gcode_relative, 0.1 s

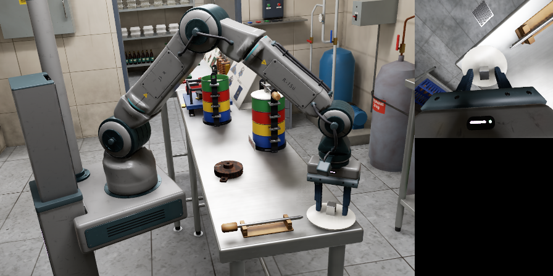R 414 -429 30, 0 0 -100, -59 81 0, 49. Base. Camera -201 -1028 568, 41 83 -38, 88 -47 -7

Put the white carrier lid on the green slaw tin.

G91 G1 X0.0 Y0.0 Z-0.4 A0.0 B0.0 C0.0 S9.4
